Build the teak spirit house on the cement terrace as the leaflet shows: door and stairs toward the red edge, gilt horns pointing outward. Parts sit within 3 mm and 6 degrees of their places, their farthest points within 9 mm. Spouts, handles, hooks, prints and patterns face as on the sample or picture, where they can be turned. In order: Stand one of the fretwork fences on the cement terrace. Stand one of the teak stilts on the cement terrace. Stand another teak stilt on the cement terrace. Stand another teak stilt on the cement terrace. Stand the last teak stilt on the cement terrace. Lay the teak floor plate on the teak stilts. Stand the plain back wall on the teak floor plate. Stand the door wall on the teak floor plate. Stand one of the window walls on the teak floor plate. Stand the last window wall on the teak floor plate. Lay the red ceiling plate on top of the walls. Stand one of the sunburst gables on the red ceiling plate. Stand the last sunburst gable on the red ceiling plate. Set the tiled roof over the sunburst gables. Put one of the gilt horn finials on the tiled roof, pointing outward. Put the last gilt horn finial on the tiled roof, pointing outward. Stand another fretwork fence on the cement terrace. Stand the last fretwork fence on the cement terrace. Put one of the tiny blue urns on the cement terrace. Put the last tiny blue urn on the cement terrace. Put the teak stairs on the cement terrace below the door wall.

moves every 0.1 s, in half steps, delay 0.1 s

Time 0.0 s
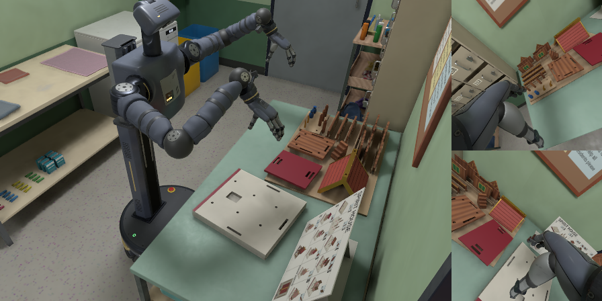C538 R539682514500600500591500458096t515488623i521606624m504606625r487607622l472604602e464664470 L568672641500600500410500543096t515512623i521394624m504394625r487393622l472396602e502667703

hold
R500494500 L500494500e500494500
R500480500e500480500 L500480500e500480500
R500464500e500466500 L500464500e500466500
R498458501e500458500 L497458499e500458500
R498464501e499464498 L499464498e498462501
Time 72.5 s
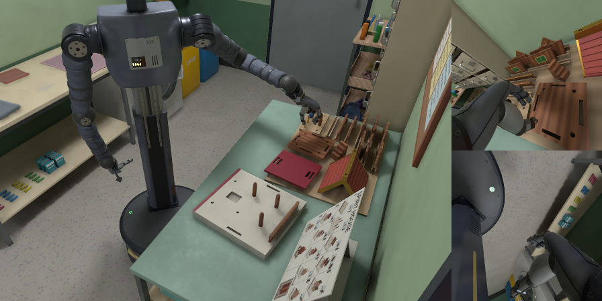C538 R366814616548539579430571508096t515488623i521606624m504606625r487607622l472604602e353698564 L600716582507600500401507487032t515477624i524429626m506429625r490460566l479461560e519667641

L562500582502468499500e515498490
L562500582502468499500e518496488
L560502579500468500500e523496483
L556502570500470500500e526494481
L539502552502478499500
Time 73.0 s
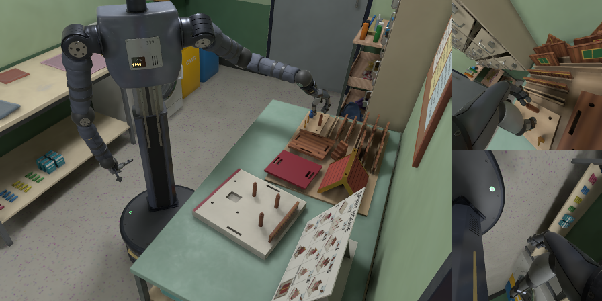C538 R366814616548539579430571508096t515488623i521606624m504606625r487607622l472604602e353698563 L615717602506600502409506460032t515477624i524429626m506429625r490460566l479461560e523666638

L524500532502486499500
L510498515
hold
hold
hold
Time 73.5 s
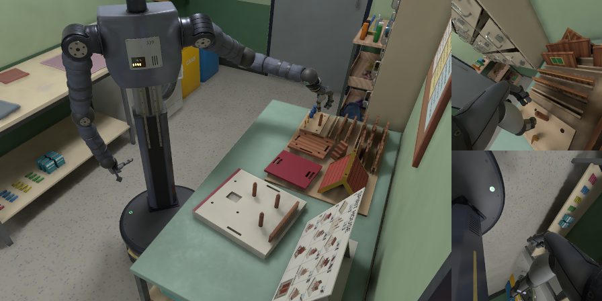C538 R366814616548539579430571508096t515488623i521606624m504606625r487607622l472604602e353698563 L622717610506600503414506449032t515477624i524429626m506429625r490460566l479461560e526665636

hold
hold
L501512497501500502500
L501526497
L501538497
L499546498
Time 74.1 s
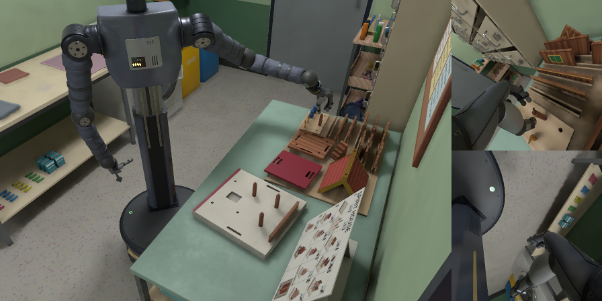C538 R366814616548539579430571508096t515488623i521606624m504606625r487607622l472604602e353698563 L622721610505600503414506449032t515477624i524429626m506429625r490460566l479461560e527666635

L500540500
L500530500
L499516498
hold
hold
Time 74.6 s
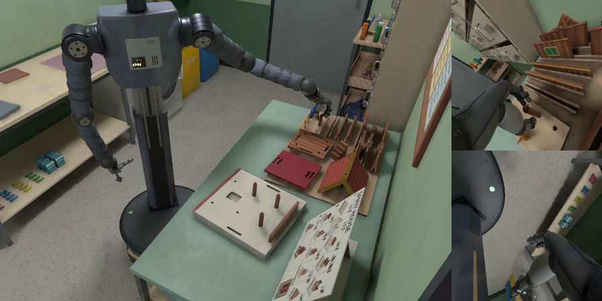C538 R366814616548539579430571508096t515488623i521606624m504606625r487607622l472604602e353698563 L622729610505600503414506449032t515477624i524429626m506429625r490460566l479461560e526669632

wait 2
Lt500496500i500505500m500503500
Lt500495500i500506500m500504500
Lt500495500i500506500m500504500
Lt500496500i500506500m500504500
Lt500496500i500506500m500504500
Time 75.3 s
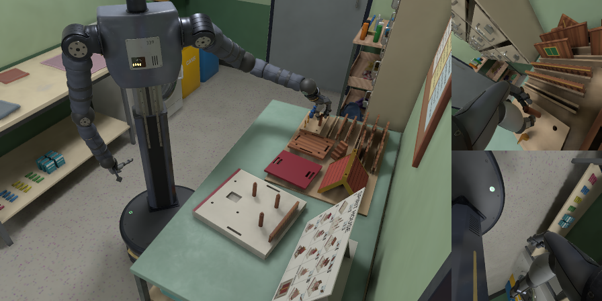C538 R366814616548539579430571508096t515488623i521606624m504606625r487607622l472604602e353698563 L622729610505600503414506449022t515472624i524435626m506433625r490460566l479461560e526669632

Lt500496500i500506500m500504500
Lt500496500i500506500m500504500
Lt500496500i500506499m500504500
Lt500496500i500507499m500504500
Lt500501500i500502500m500504501
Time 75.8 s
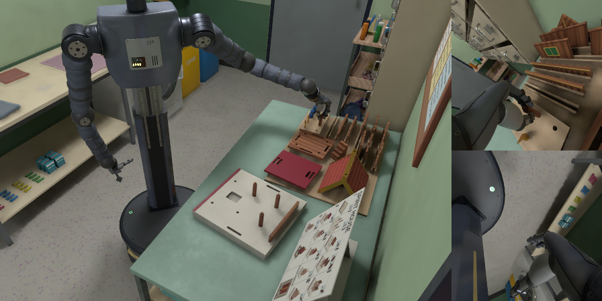C538 R366814616548539579430571508096t515488623i521606624m504606625r487607622l472604602e353698563 L622729610505600503414506449010t515467625i524444626m506440625r490460566l479461560e526669632

Lt500501500m500505500
Lt500495499i499503499m500501499
Lt501487497i499506498m500502498r500500498l500499498
Lt501483495i498507497m500503497r500500497l501500497
Lt501486495m500505497l501500497
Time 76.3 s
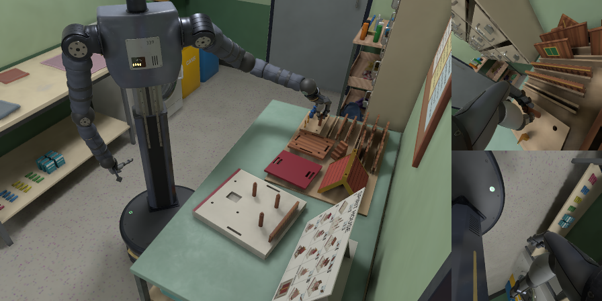C538 R366814616548539579430571508096t515488623i521606624m504606625r487607622l472604602e353698563 L622729610505600503414506449007t515466625i524446626m506441625r490460565l479461558e526669632

Lt502487496i498508497m500507497r500500497l501500497
Lr500500497
Lr500500497l500500498
Lr500500497l500500498
hold
L500498500r500499497l500499498
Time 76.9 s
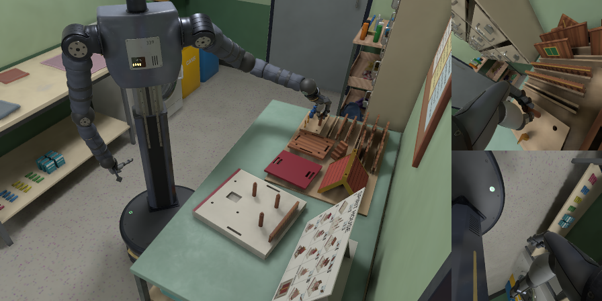C538 R366814616548539579430571508096t515488623i521606624m504606625r487607622l472604602e353698563 L622729610505600503414506449006t515465624i524446625m506441625r490460560l479461554e526669632

L500486500
L499468498e502486512
L490450490500504500500i498506498r499499499l500499499e500482521
L480442475500510500500e493484524
L461460448500522500500e485494524
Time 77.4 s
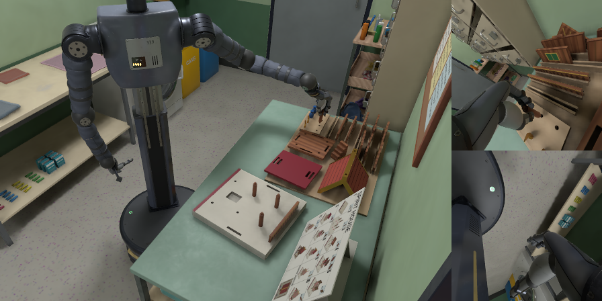C538 R366814616548539579430571508096t515488623i521606624m504606625r487607622l472604602e353698563 L621723608505600503413506450006t515465624i524446625m506441625r490459557l479460552e526666634

L444486425500532500500t502485495i498508497m500508497r500499499l500499499e477502521
L435498417501536502500t502484494i497509496m500508496
L436500414501536502500t503482494i497510496m499509496r500499499
L437502416498536501500r500499499
L437502416498536501500e492500506
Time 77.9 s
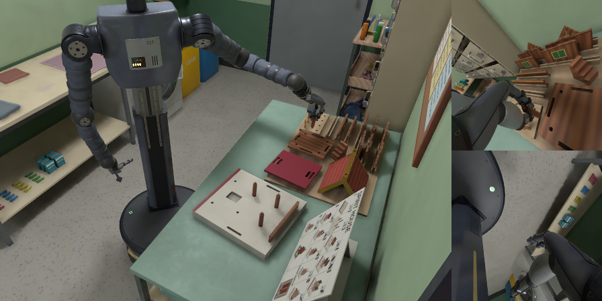C538 R366814616548539579430571508096t515488623i521606624m504606625r487607622l472604602e353698563 L605717587506600502402506480006t515465624i524446625m506441625r490458556l478458551e521666639

L434500415498536501500m500509496e500496504
L436500414500536500500t502485495i498509497e504498500
L439500415500536500500t502483494i498509496e508500494
L440500414498536501500t502485495i498508497m500508497e514498488
L443500410499536503500t502487496i498507497m500507497
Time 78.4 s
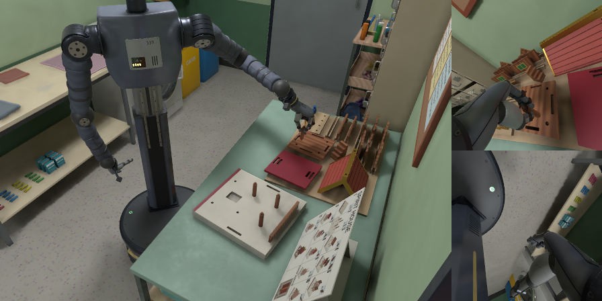C538 R366814616548539579430571508096t515488623i521606624m504606625r487607622l472604602e352698563 L589717566507600500401507510005t515464624i524447626m505441625r490457556l478458551e521667639

L448500407499536503500t502488496i498506498
L455500406498536501500t502486495i498507497m500508496
L460500404500536500500t502484495i497508497m500509496
L463500402500538500500t502483494i497509497
L467500400498536501500m500509496e543494445
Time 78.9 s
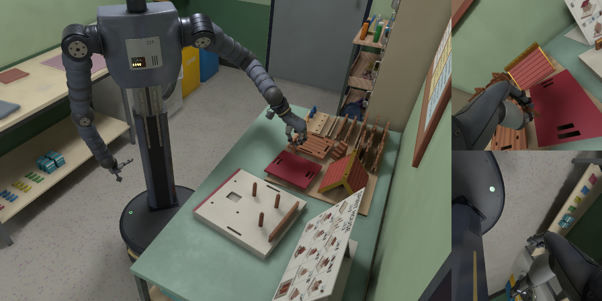C538 R366814616548539579430571508096t515488623i521606624m504606625r487607622l472604602e353698563 L574717538506600498412506547006t515465624i524447626m506441625r490457556l478458551e529667631

L467500400498536501500i498509496
L467500400498536501500
L463500404498536501500
L456500408498536501500
L448500412498536501500
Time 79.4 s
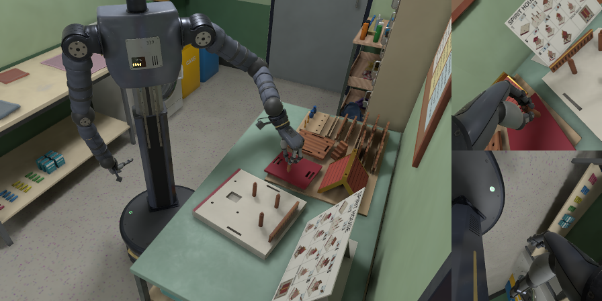C538 R366814616548539579430571508096t515488623i521606624m504606625r487607622l472604602e353698563 L564718511505600496433506574005t515465624i524447625m506441625r490457556l478458551e539667613

L442500417499536503500
L436500423501536502500
L431500426500536500500
L427498430498536501500
L420498436498536501500
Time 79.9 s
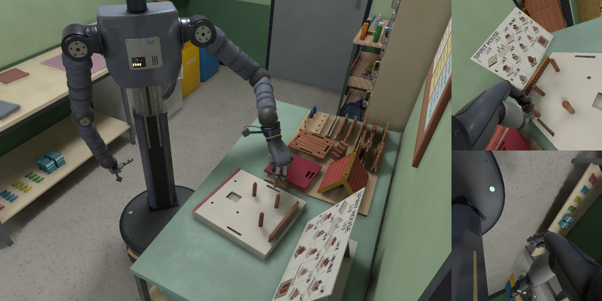C538 R366814616548539579430571508096t515488623i521606624m504606625r487607622l472604602e353698563 L549718491503600496458505591005t515465624i524447625m506441625r490457556l478458551e540671596

L413500440498536501500
L412500441498536501500t502488496i498506498m500507497
L411502443498532501500
L414504444500528500500
L425510454500528500500t501488496
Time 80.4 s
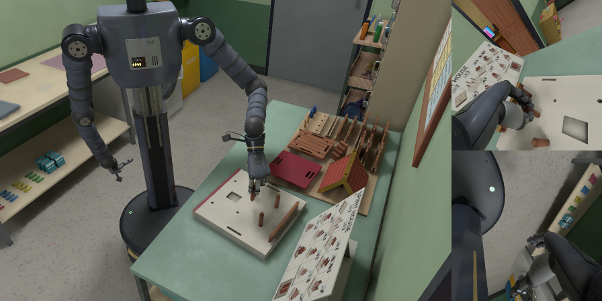C538 R366814616548539579430571508096t515488623i521606624m504606625r487607622l472604602e353698563 L523718472501600494493506600006t515465624i524447626m506441625r490457556l478458551e535675580

L444514464498530501500
L469514480498524501500t501486495i498507497m500508496
L490510494500514500500t502484495i498508497m500509496
L500506500t502486495i498507497m500508496
Lt501488496i498506498m500507497
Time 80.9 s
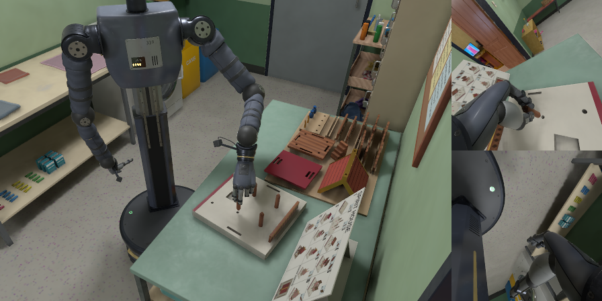C538 R366814616548539579430571508096t515488623i521606624m504606625r487607622l472604602e353698563 L513721466500600494514506599006t515465624i525447625m506441625r490457556l478458551e532677571

L500500500498500501500
hold
hold
L497508504
L497514506499500503500
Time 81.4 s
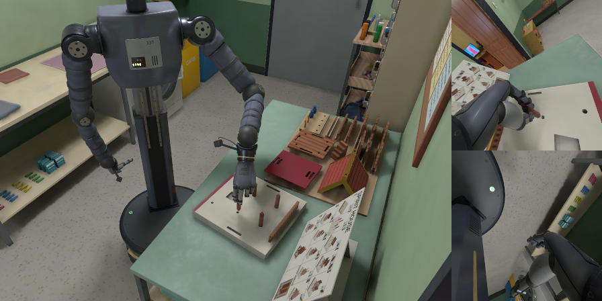C538 R366814616548539579430571508096t515488623i521606624m504606625r487607622l472604602e353698563 L513721466499600494514507599006t515465624i524447626m506441625r490457556l478458551e532677571

L496518505
L498518501
L498516501
L500514500
L501518502
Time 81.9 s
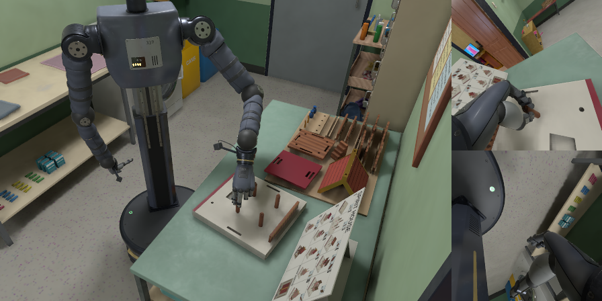C538 R366814616548539579430571508096t515488623i521606624m504606625r487607622l472604602e353698563 L512726466498600493514507599006t515465624i524447626m506441625r490457556l478458551e531678572

L499522503t502486495i498507497m499508496
L499522503t502484495i498508497m499509496
L501520502t502482494
L501518502
L501516502502500499500
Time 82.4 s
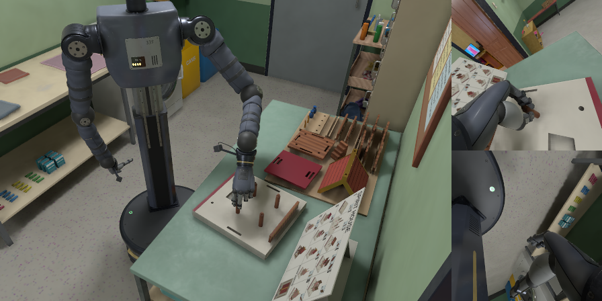C538 R366814616548539579430571508096t515488623i521606624m504606625r487607622l472604602e353698563 L512728466498600492514508599005t515465624i525448625m505442624r490457556l478458551e530678572

L500512500
L500508500
hold
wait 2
L500506500t501491497i498504498m500505498
L500504500t500501500i500501500m500501500
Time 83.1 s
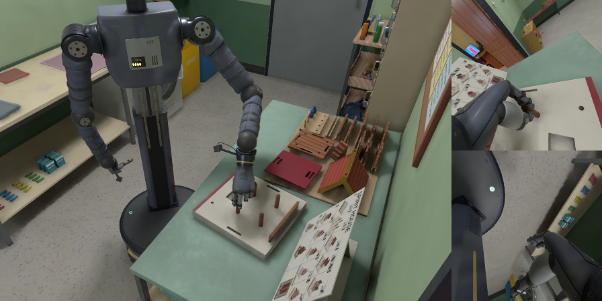C538 R366814616548539579430571508096t515488623i521606624m504606625r487607622l472604602e353698563 L512728466499600492514508599005t515464624i525447625m505442625r490457556l478458551e530679572

L501502502t500502500i500499500m500499500
L501498502t500502500i500497500m500497500
L501488502t500503500i500495500m500496500
L500472500t500507500i502484501m500492500r500501502l500501501
L504444503t500515500i500478499m500484500r500503503l501503503
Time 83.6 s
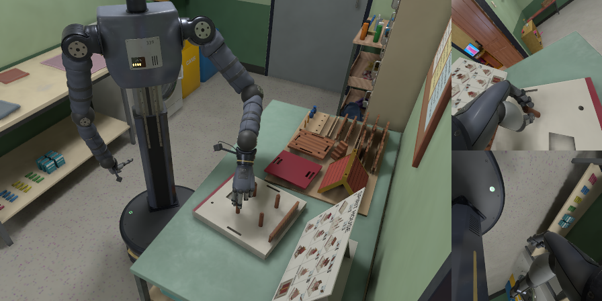C538 R366814616548539579430571508096t515488623i521606624m504606625r487607622l472604602e353698563 L512726467499600493514507599013t515468624i525443626m505438625r490457556l478458551e531678572

L508430511500498500500t500522500i500477499m501480500r500502506l500501504
L522448529501486502500t500526500i498477499m501477501r500501504l500501503
L536478546501472502500t500527500i499476500m501473500r500500503l500501506
L544498556503466501500t501520499i499479500m500477500r500500502
L544504556503466501500t500514498m500485499r500500502
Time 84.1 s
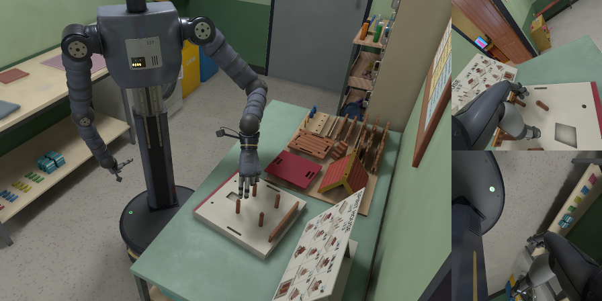C538 R366814616548539579430571508096t515488623i521606624m504606625r487607622l472604602e353698563 L518714474499600493499507600083t515503625i524405626m506404626r490460562l478461557e535675578

L544508556503466501500i499495499r500500502
L544508558503466501500i500497499r500500502
L549508562503466501500r500500502
L554508567503466501500r500500502l501500500
L555508568502468499500
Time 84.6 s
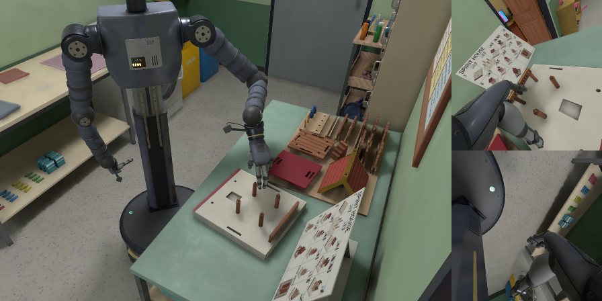C538 R366814616548539579430571508096t515488623i521606624m504606625r487607622l472604602e353698563 L531716491499600495467505594096t515512623i524394624m506394625r490460565l478461559e537674594

L550506564502472499500
L537506548503480501500
L522504529503488501500
L508502511502494499500
hold
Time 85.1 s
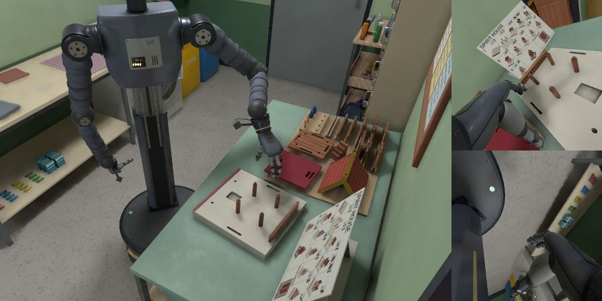C538 R366814616548539579430571508096t515488623i521606624m504606625r487607622l472604602e353698563 L542717504500600496449503586096t515512623i524394624m506394625r490460566l479461559e538670607

L500500500
hold
B500500499
B500500495
B500500486
B500500476
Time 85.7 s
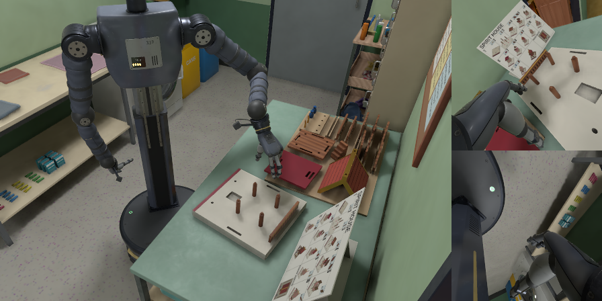C538 R366814617549539578430571508096t515488623i521606624m504606625r487607622l472604602e353698564 L541717503500600496450503586096t515512623i524394624m506394625r490460566l479461559e538670607

L498500497 B500500466
B500500457
B500500449
B500500442
R501500502 L497500500 B500500436
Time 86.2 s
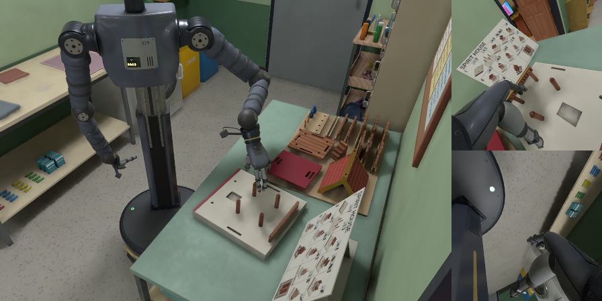C538 R371814624560539570432571519096t515488623i521606624m504606625r487607622l472604602e350698573 L526718484500600496464503593096t515512623i524394624m506394625r490460566l479461559e539671590

B500500430
B500500426
B500500423
B500500421
B500500420
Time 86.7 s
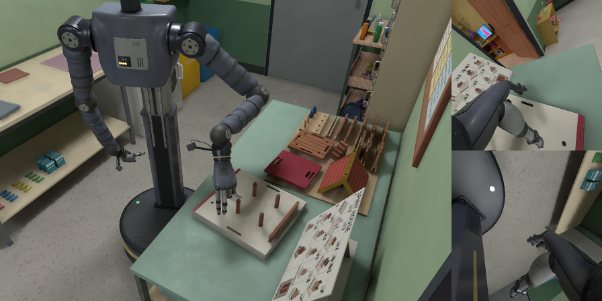C538 R381814635576539553439571535096t515488623i521606624m504606625r487607622l472604602e348698592 L496718461499600497488503599096t515512623i524394624m506394625r490460566l479461559e534671557

B500500420
B500500422
B500500425
L500498500 B500500430
B500500435
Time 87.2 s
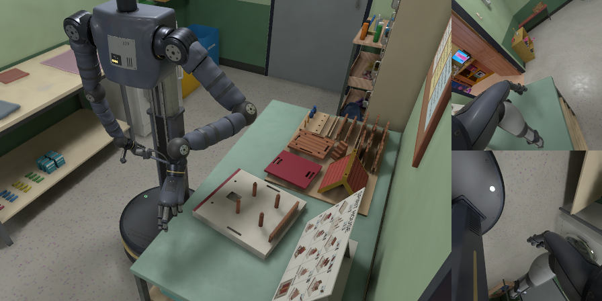C538 R398814645589539526454571553096t515488623i521606624m504606625r487607622l472604602e351698613 L450718443498600497521503598096t515512623i524394624m506394625r490460566l479461559e519671525

B500500441
B500500448
L502500500 B500500457
B500500466
B500500475
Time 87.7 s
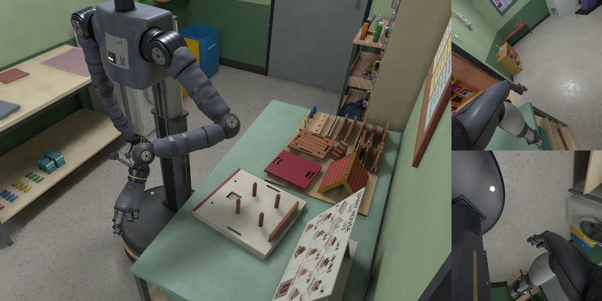C538 R409814648592539507465571561096t515488623i521606624m504606625r487607622l472604602e358698627 L420717440498600498540503592096t515512623i524394624m506394625r490460566l479461559e503671504

R498500500 L502500500 B500500484
hold
L502500500 B494500499
B484500500
B473500500
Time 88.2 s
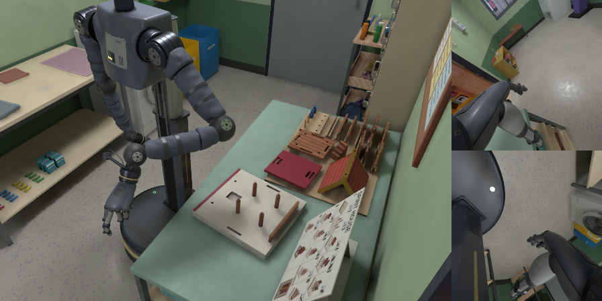C538 R411814648592539504468571563096t515488623i521606624m504606625r487607622l472604602e360698631 L414718440497600498543503590096t515512623i524394624m506394625r490460566l479461559e499670501

B463500501
B454500501
B446500500
B440500500
B437500500
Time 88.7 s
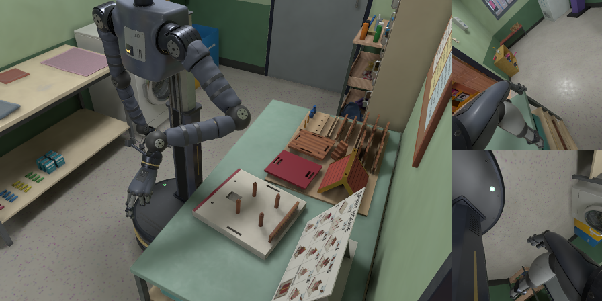C538 R427814668592539504468571563096t515488623i521606624m504606625r487607622l472604602e374698647 L431718459497600498543503590096t515512623i524394624m506394625r490460566l479461559e513670517

B435500500
B434500499
B436500499
B441500499
B447500500
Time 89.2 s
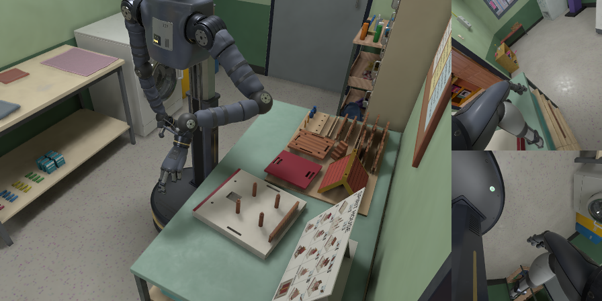C538 R451814695592539504468571562096t515488623i521606624m504606625r487607622l472604602e397698674 L454717487497600498544503590096t515512623i524394624m506394625r490460566l479461559e536670544

B454500500
B463500500
B474500500
B485500500
B494500501
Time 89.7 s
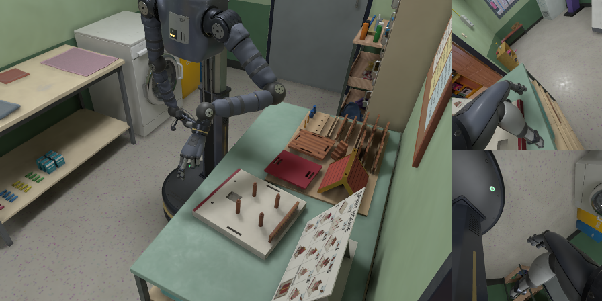C538 R464814711592539503468571562096t515488623i521606624m504606625r487607622l472604602e412698692 L468717503497600497544504590096t515512623i524394624m506394625r490460566l479461559e551670562

B499500508
B501500519
L502500500 B501500532
B500500544
L504498501 B500500554
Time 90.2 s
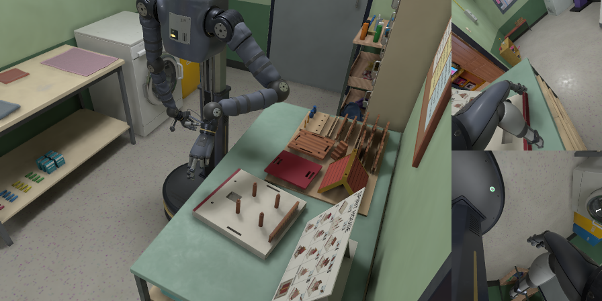C538 R460814710592539510464571560096t515488623i521606624m504606625r487607622l472604602e411698690 L478718503498600498537503593096t515512623i524394624m506394625r490460566l479461559e556670567

R500500500 L504500501500498500500 B500500561
B500500567
L500500500 B500500572
B500500576
R500500500 B500500577
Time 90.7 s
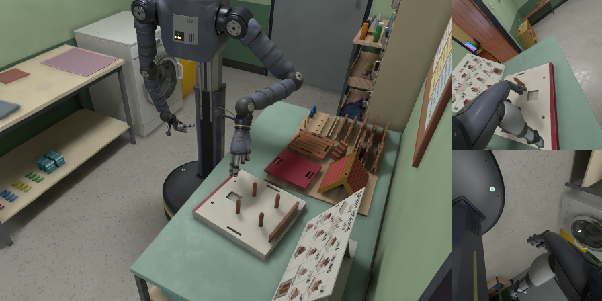C538 R446814706586539532450571549096t515488623i521606624m504606625r487607622l472604602e404698674 L516717509498600497512503599096t515512623i524394624m506394625r490460566l479461559e575670590

B500500575
B500500572
B500500567
B500500560
B500500551
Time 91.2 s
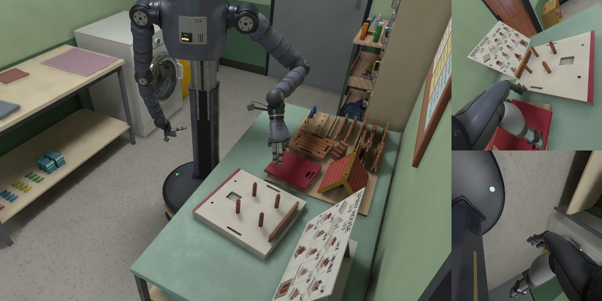C538 R433814697574539555438571534096t515488623i521606624m504606625r487607622l472604602e401698655 L553717526499600497485503599096t515512623i524394624m506394625r490460566l479461559e588670621

L498500499 B500500541
B500500530
B500500518
L497500500
R501500501 L496500498500502500500
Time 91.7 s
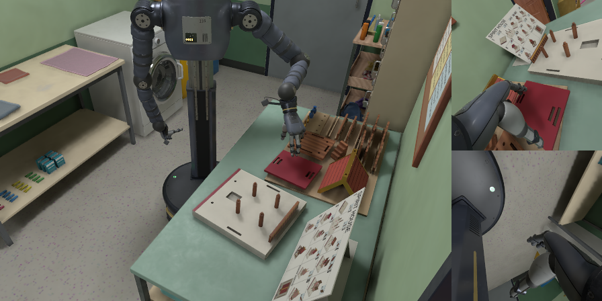C538 R428814692567539563435571526096t515488623i521606624m504606625r487607622l472604602e401698645 L568718537499600496473503596096t515512623i524394624m506394625r490460566l479461559e591670638

hold
hold
hold
L508502506500496500500
L518504516500490500500
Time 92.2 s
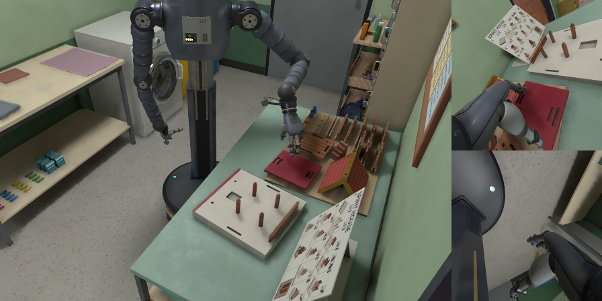C538 R428814692567539563435571526096t515488623i521606624m504606625r487607622l472604602e401698645 L567718537499600496473503596096t515512623i524394624m506394625r490460566l479461559e591670638

L535510531500482500500
L550514541501474499500
L561518550503468500500
L564520553501466501500
L565520551501466499500
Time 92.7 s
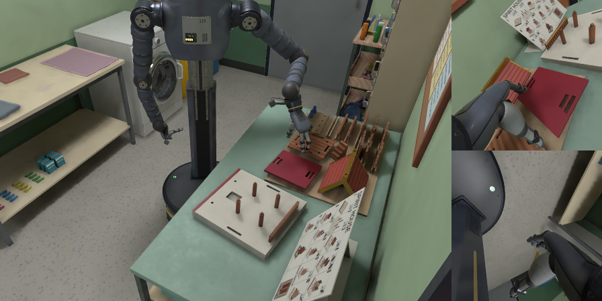C538 R428814692567539563435571526096t515488623i521606624m504606625r487607622l472604602e401698645 L580721547500600497453502588096t515512623i524394624m506394625r490460566l479461559e591669647

L565518551501466499500
L565518551503466500500
L564520550503466500500
L560518545503468500500e492498527
L554516542503472500500
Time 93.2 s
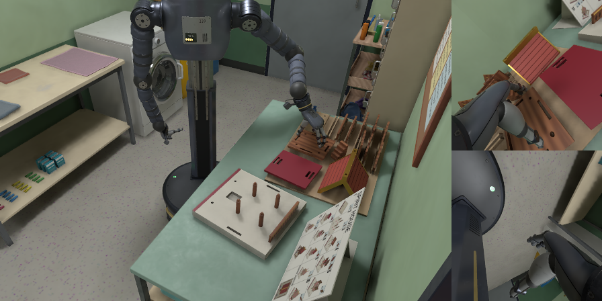C538 R428814692567539563435571526096t515488623i521606624m504606625r487607622l472604602e401698645 L598727561500600499427501568096t515512623i524394624m506394625r490460566l479461559e588670658

L540510531501480499500
L524508519501488499500
L511504509501494499500
hold
hold
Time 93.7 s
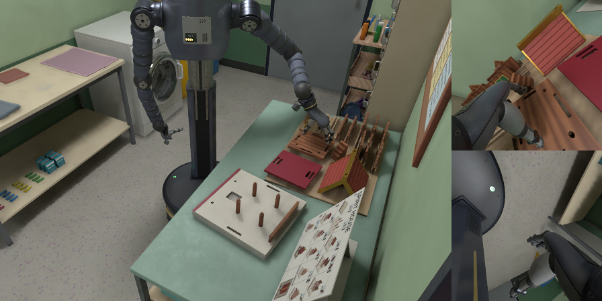C538 R428814692567539563435571526096t515488623i521606624m504606625r487607622l472604602e401698645 L606729567500600500418500558096t515512623i524394624m506394625r490460566l479461559e587670662

hold
L497510500
L496520498
L497528500
L499530499
L499526499
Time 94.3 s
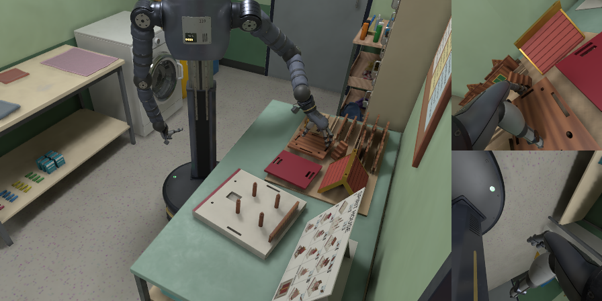C538 R428814692567539563435571526096t515488623i521606624m504606625r487607622l472604602e401698645 L605732567500600500418500558096t515512623i524394624m506394625r490460566l479461559e585671662

L500516500
L499508501
L497506503501500501500
L491506508t501500500
L483504514501498501500
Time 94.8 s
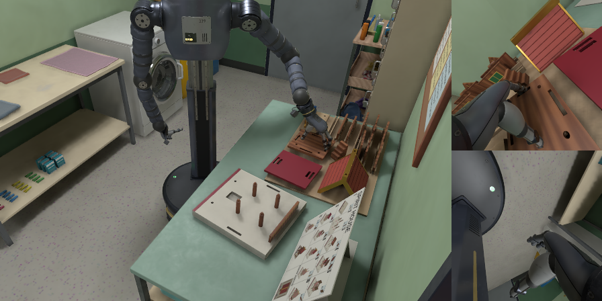C538 R428814692567539563435571526096t515488623i521606624m504606625r487607622l472604602e401698645 L605736567500600500418500558096t514512623i524394624m506394625r490460566l479461559e584673661

L473504521500496500500m500500501
L468504525500494500500
L468504525501492501500
L474506522501490501500
L480506516500488500500e486508508
